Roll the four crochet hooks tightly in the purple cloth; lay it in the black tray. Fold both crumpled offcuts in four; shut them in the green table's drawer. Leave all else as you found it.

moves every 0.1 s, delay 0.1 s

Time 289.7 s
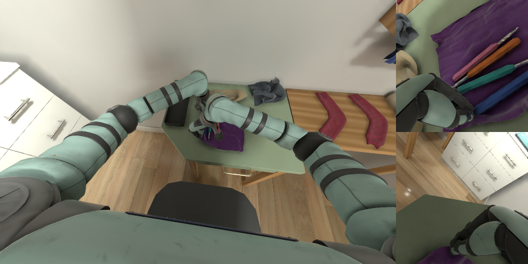C562 R500626316517599498402517512000t511535606i517541605m502540606e581586286 L505632349465593490410464474000t513464604i518456606m504458605e440581307

L491494495504503484500
L491494496504503484500
L492494496504503483500
L492495496504503483500
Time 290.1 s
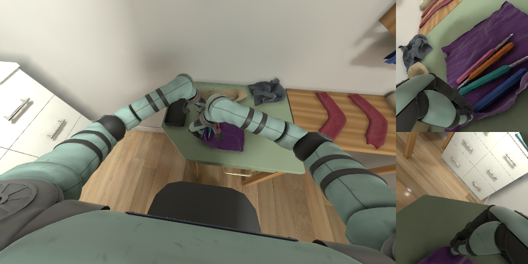C562 R500626316517598498402517512000t511535606i517541605m502540606e582586287 L502631348488599497404488477000t513464604i518456606m504458605e429586301

L493498495503504485500
L495502493502505486500
L495504493502505487500
L495503493502504487500
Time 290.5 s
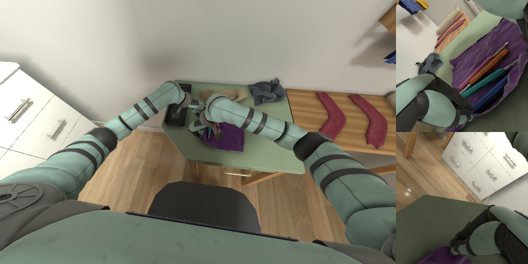C562 R500626316517598498402517512000t511535606i517541605m502540606e582586287 L500631346511599502402511483000t513464604i518456606m504458605e421592294

L497504496502502491500
L500506498501500496500
L501508498500500498500t501492498i499506498m500503499
L501507499500500498500t501489496i499508497m500504498
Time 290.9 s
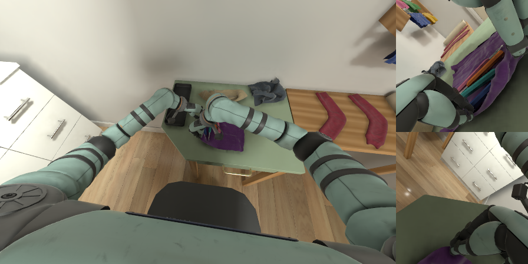C562 R500626316517598498402517512000t511535606i517541605m502540606e582586287 L500633345522597504404523486000t513464604i518456606m504458605e419597288

L503503499500501499500
L506500498500502500500t501489496m500504498
L507499498500503500500
L508498499
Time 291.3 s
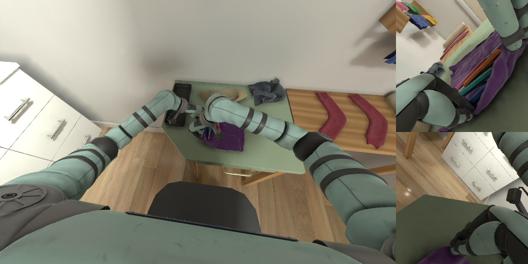C562 R500626316517598498402517512000t511535606i517541605m502540606e582586287 L501635344524597503404524488000t512462604i518457606m503460605e420598288

L508498499500502500500
L507499498500502500500
L507499498500502500500
L507497499501503500500
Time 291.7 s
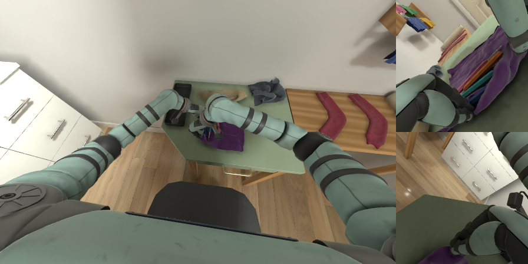C562 R500626316517598498402517512000t511535606i517541605m502540606e581586287 L504635344524597502403524491000t512462604i518457606m503460605e423598289

R500497499 L502493501501503499500
R501495500500500501500 L496489504501503498500
R501495500500500502500 L494488505502503497500
R501495500501500502500 L494488506502503497500
